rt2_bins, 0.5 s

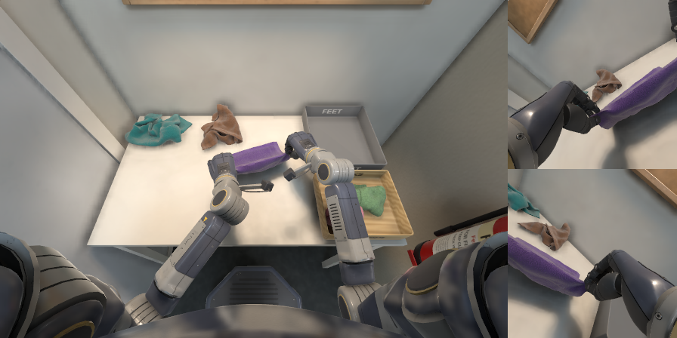R 537 -124 928, 38 14 -91, 86 30 41, 0, tips 15 39 124, 22 46 124, 4 50 126, -13 47 122, -28 49 109. L 463 84 927, 40 10 -91, -89 -21 -41, 2, tips 15 -33 125, 21 -51 126, 3 -49 126, -13 -47 122, -28 -49 109. Base. Head 0 58. Camera 101 0 1508, 53 0 -85, 0 -100 0

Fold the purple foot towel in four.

0 121 126 121 128 128 128 255 128 128 128 128 128 128 128 128 128 128 128 128 128 128 128 120 125 121 128 130 128 255 128 128 128 128 128 128 128 128 128 128 128 128 128 128 128 128 128 128 128 128
